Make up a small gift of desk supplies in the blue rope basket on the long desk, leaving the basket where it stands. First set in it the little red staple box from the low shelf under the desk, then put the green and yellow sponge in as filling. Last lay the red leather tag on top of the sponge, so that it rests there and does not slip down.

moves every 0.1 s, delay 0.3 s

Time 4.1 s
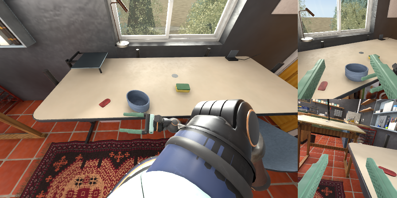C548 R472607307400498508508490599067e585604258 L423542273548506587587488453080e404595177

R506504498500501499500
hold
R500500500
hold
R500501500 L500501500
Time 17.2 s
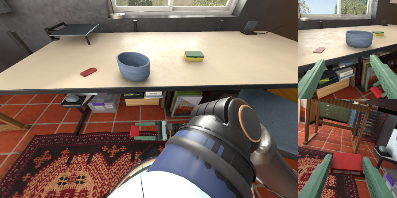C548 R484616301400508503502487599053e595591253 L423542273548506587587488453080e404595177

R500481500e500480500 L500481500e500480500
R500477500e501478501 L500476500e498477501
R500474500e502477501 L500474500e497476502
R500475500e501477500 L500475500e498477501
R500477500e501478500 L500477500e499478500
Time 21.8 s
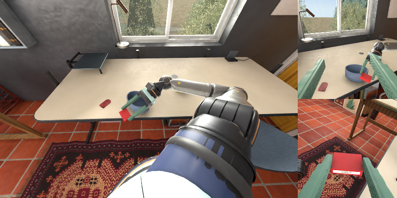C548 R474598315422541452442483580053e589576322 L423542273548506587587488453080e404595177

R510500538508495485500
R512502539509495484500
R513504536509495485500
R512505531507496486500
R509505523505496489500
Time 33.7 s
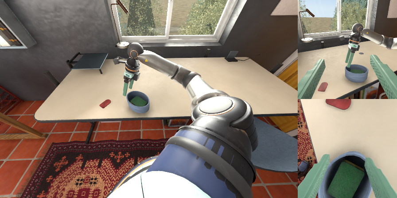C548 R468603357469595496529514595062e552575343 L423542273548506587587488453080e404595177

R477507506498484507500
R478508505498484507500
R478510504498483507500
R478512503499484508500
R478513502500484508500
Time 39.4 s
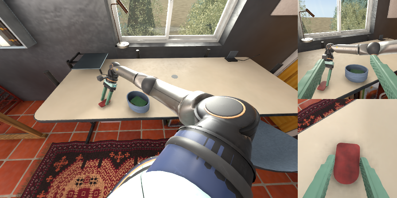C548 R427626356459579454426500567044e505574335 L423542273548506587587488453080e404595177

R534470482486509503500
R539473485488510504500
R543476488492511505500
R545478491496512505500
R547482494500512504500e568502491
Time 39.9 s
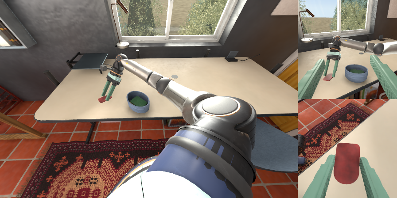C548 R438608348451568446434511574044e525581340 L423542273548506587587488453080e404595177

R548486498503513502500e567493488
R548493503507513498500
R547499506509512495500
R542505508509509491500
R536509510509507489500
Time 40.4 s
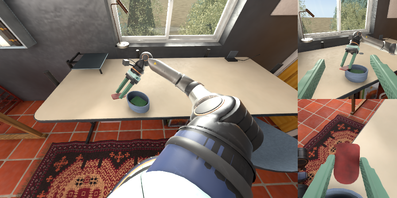C548 R462597344435562457452510587044e561583336 L423542273548506587587488453080e404595177

R526509509507505491500
R517507507504503493500
R509504505502502496500
R503502502
hold
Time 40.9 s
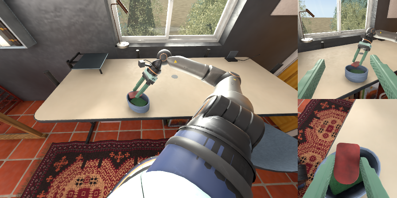C548 R483600348439576479468500595044e584566331 L423542273548506587587488453080e404595177

hold
R498515499
R497530499500501500500
R497532500
R499526500
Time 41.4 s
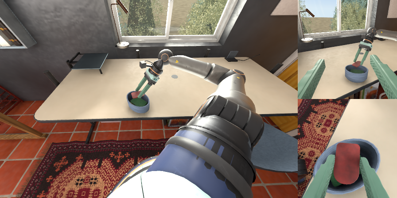C548 R485601349441579481469500595044e585564331 L423542273548506587587488453080e404595177

R500520500
R500516500500500500510
R500510500500500500508
hold
hold
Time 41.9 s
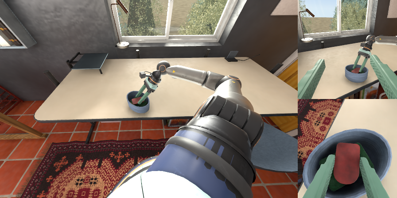C548 R484615349441579482470500595044e584571329 L423542273548506587587488453080e404595177

hold
hold
R502485501
R506470502500500500528
R515464503e509487497
R524464505e510503490
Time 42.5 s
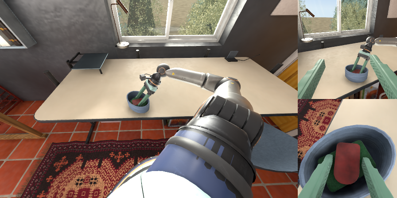C548 R484617349441579481470500595052e584572329 L423542273548506587587488453080e404595177

R534468508e510516484
R543472509e509521482
R546476509500500499500
R544479509
R535483508
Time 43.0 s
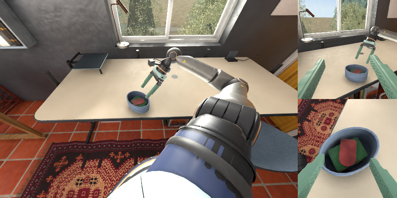C548 R497598352441578482470500595080e589571325 L423542273548506587587488453080e404595177

R524489505
R513494503
hold
hold
hold
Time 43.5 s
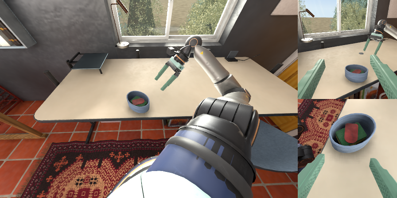C548 R515589356441579482470500596080e591577319 L423542273548506587587488453080e404595177

hold
hold
hold
hold
hold
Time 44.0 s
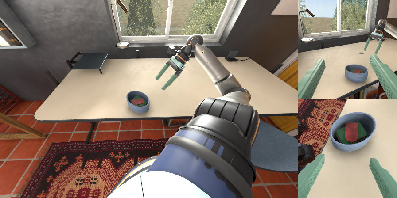C548 R515589356441579482470500595080e591577319 L423542273548506587587488453080e404595177

hold
hold
hold
hold
hold
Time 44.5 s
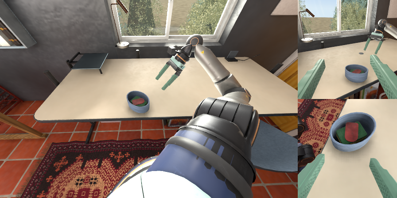C548 R515589356441579482470500595080e591577319 L423542273548506587587488453080e404595177

done
